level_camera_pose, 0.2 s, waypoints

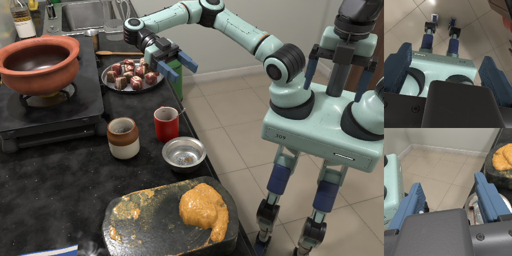R -20 462 821, 71 27 -65, -68 0 -74, 70. L 306 371 591, 0 100 0, -89 0 46, 94. Camera 719, 0 63 77, 100 0 0
R495615455571527435432500426070 L576593398500600500411500546094

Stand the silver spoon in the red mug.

done
